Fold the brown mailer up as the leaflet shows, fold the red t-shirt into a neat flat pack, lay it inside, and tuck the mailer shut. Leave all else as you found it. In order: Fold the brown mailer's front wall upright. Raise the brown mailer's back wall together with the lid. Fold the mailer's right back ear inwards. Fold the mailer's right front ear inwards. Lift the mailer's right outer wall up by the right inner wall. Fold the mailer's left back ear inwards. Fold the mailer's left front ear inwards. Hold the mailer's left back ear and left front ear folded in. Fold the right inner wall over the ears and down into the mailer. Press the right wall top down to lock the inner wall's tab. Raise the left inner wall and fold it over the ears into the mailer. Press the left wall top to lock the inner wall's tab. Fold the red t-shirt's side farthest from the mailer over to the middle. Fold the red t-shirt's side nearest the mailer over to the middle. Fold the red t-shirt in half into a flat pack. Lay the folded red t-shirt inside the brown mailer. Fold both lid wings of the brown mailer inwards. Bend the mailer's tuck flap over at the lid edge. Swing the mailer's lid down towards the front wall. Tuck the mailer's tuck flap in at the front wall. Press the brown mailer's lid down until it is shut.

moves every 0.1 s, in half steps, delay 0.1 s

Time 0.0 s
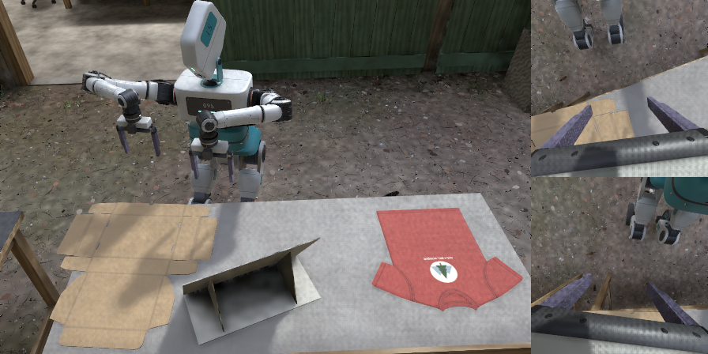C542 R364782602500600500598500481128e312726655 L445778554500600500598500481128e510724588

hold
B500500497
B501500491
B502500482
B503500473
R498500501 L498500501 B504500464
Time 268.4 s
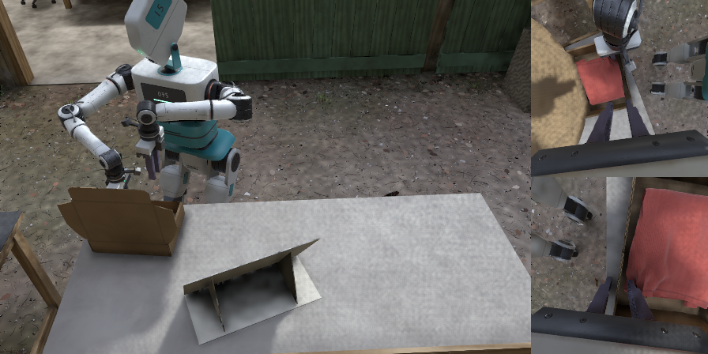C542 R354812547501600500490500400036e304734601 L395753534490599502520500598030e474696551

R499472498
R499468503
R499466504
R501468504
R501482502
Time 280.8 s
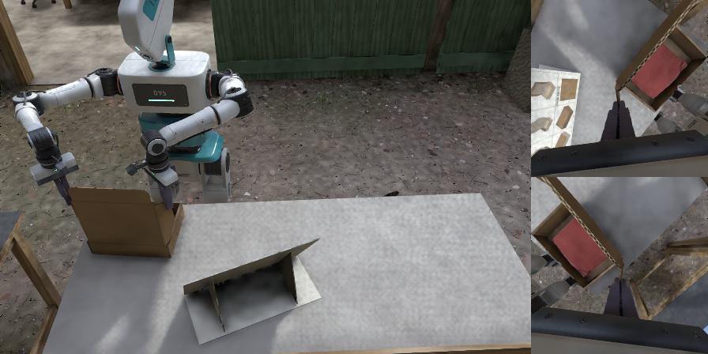C542 R329756504500600500417500445002e288699568 L413756497500600500428500570002e474684540

R501500510501536502500 L501500508502464499500
R501500508500536500500 L499500509502464499500
R500500506500538500500 L498500507499464498500
R502500506500538500500 L498500507499464498500
R502500506501536502500 L499500504502462499500
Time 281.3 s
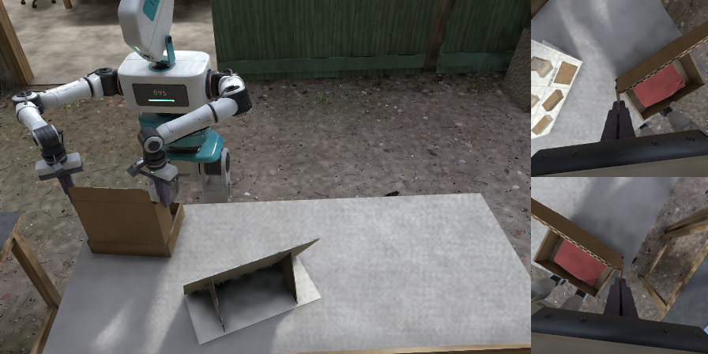C542 R331756506500600499405500469002e288699568 L410756499500600500412500548002e473683541

R502500506501538502500 L499500504502462499500
R501500504500538500500 L499500503499464498500
R501500504500538500500 L497500503499462498500
R503500501501538502500 L497502503502462499500
R503502501501538502500 L498502501502462499500
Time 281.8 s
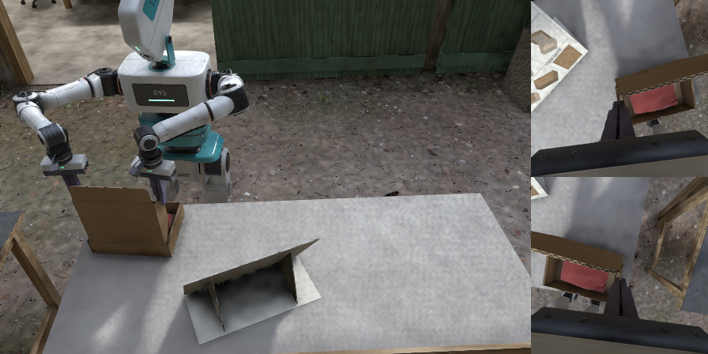C542 R335756508500600499400500498002e289699567 L407756501500600499402500520002e470681541

R502502499500538500500 L497500499499462498500
R502500499500538500500 L497500499499462498500
R502500499500538500500 L497500499500462500500e490490501
R503500497501538502500 L499500496500462500500
R503500497500538500500 L497500497500462500500
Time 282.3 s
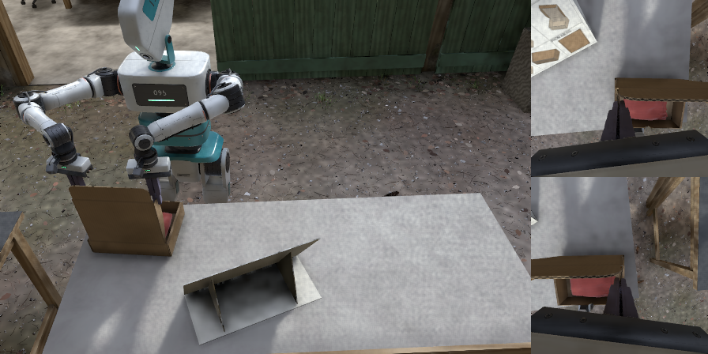C542 R339756508500600500405500531002e291698565 L403756502499600500401499487002e466679541

R501502497500538500500 L496502495499462498500
R501502496500538500500 L496502495501462497500
R502500493500538500500 L498500494502462499500
R502500493500536500500 L500500494500466500500
R496500495500524500500 L504500494500476500500
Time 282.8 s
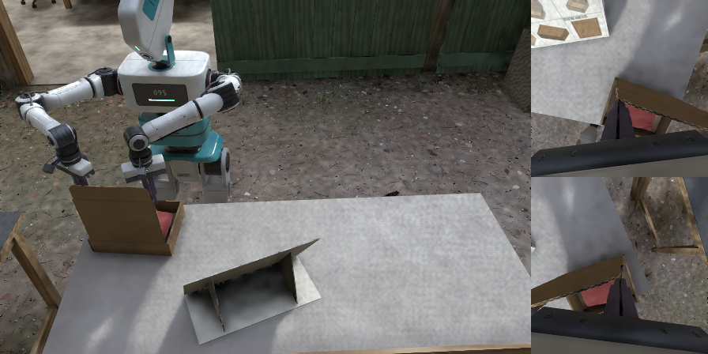C542 R342756507500600500417500556002e293698563 L399756502500600500408500460002e463679541

R491500499500512500500 L507500496
hold
hold
R494500496500508500500 L504500494500494500500
R499500492500512500500 L499502492500490500500
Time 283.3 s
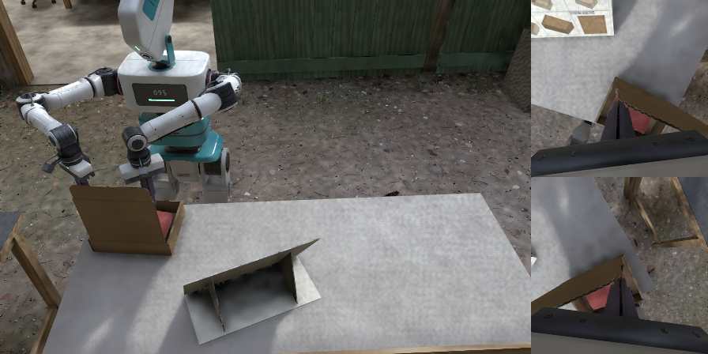C542 R344756506500600500423500563002e295698562 L398756501500600500412500452002e461679541

R503502491500518500500 L495502491500482500500
R506500492500524500500 L493500492500476500500
R506500492500526500500 L493500492500474500500
R505500490500526500500 L491500492500474500500
R507500489500526500500e508492497 L493500492500474500500
